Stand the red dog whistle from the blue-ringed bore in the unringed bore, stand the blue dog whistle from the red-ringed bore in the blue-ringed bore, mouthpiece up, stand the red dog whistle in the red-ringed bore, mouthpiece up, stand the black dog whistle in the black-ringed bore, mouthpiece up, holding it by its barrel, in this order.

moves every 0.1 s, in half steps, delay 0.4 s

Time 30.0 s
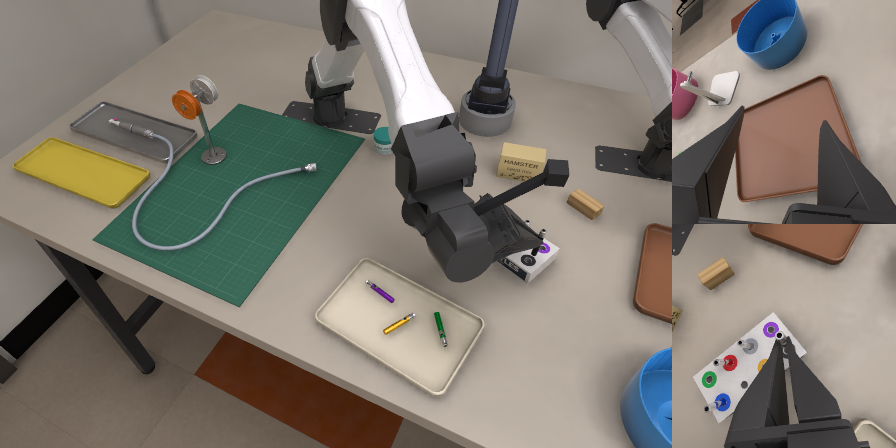C547 R563632362568573508522490403007 L611622358472560425446555564075

R496484499495500496500
R498484499
hold
hold
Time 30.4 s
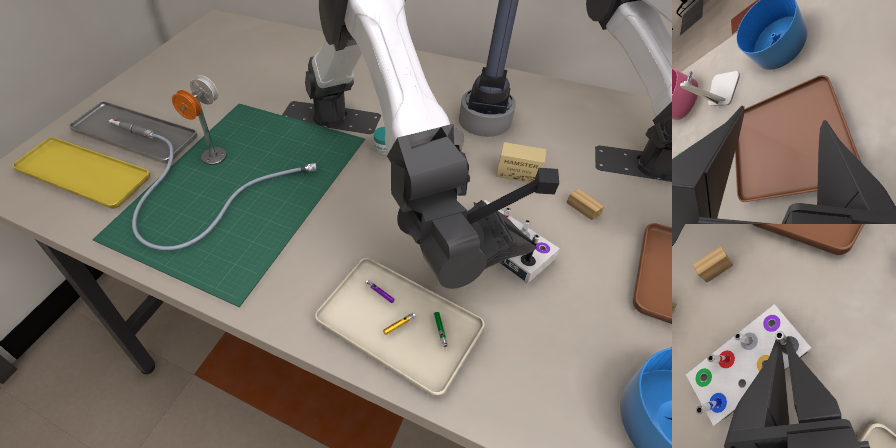C547 R562635363568573508522490403007 L611622358472560425446555564075

R499488497496500499500
R499490496496500501500
R497502497499500502500
R497512497501500503500
R499516497
R498520495
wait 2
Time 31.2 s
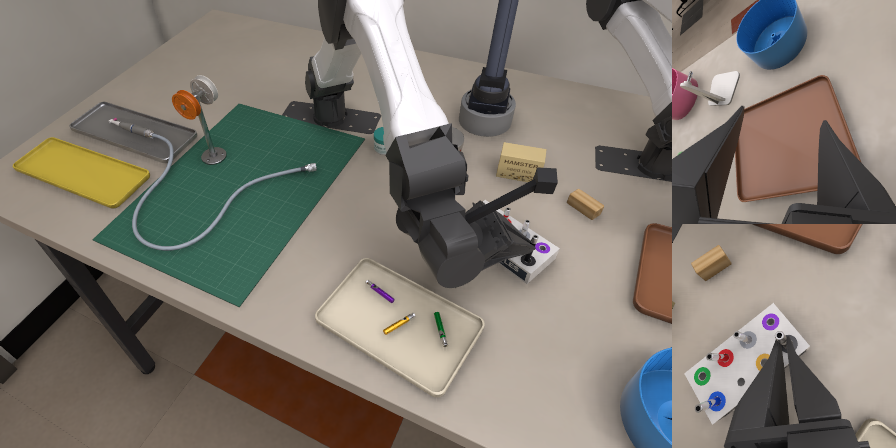C547 R562635363568573508522489403007 L611622358472560425446555564075

R499504496499500502500
R499494496497500501500
R498494495
R499498497
R498508499499500502500
R496518499501500503500
R496522499
R500526500503500503500
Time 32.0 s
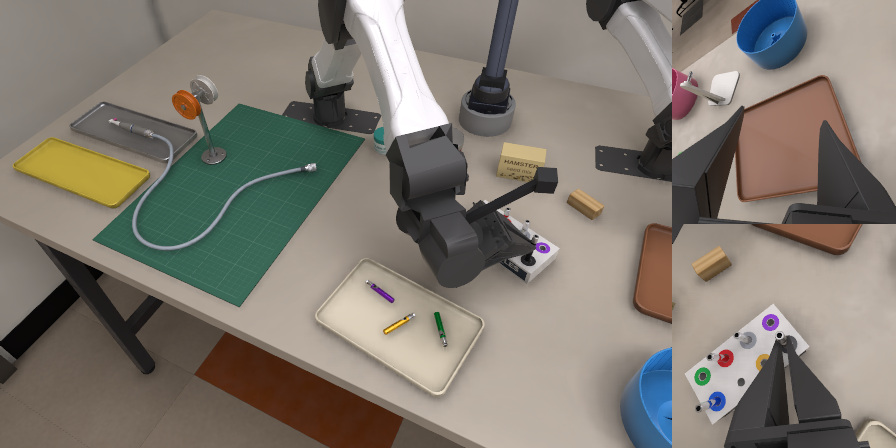C547 R562635363568573508522489403007 L611622358472560425446555564075

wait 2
R497508501501500503500
R499494504
R497494503
R497496503
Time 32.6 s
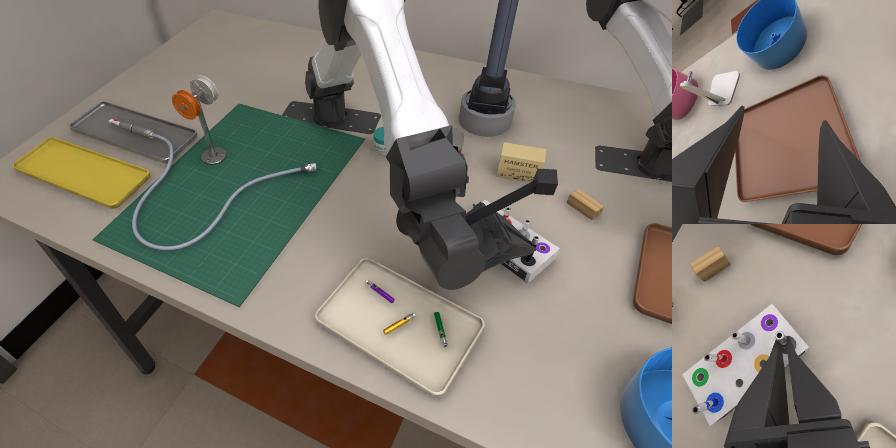C547 R562635363568573508523489403007 L611622358472560425446555564075

R499508504503500503500
R496518505505500504500
R497522503
R499524502
hold
R499524502
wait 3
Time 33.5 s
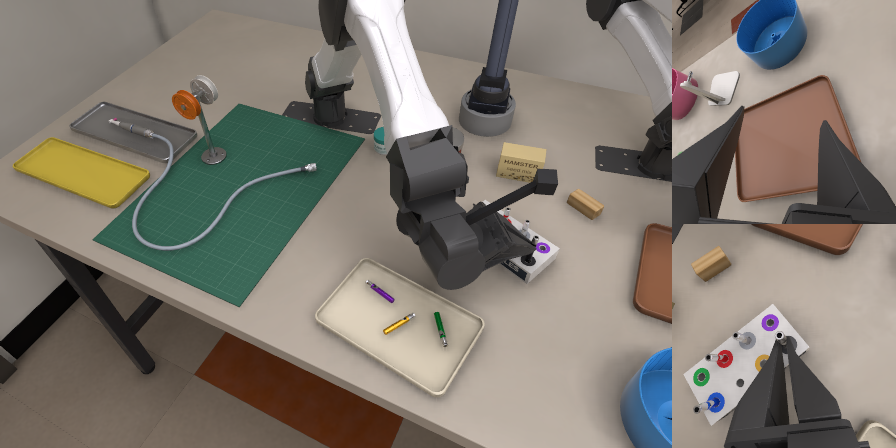C547 R562636363568573508523490403007 L611622358472560425446555564075

R497516501501500503500
R497520501502500501500
R497526503
R497530503
R495530502502500501500
